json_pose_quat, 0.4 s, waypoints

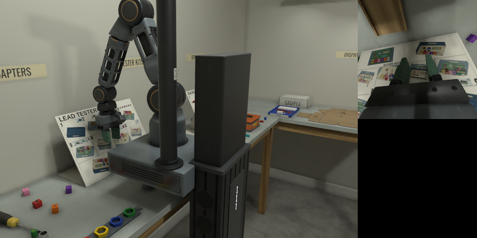R 313 47 160, -8 -1 -100, 3 100 -1, 38. Base. Camera -484 774 540, 52 -81 -28, -84 -54 -1
{"arm": {"position": [0.313, 0.047, 0.160], "rotation": [0.041, -0.018, -0.999, 0.005], "gripper": 0.038}, "base": [0.000, 0.000, 0.000]}

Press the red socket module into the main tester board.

{"arm": {"position": [0.323, 0.200, 0.144], "rotation": [0.019, -0.012, -1.000, -0.002]}}
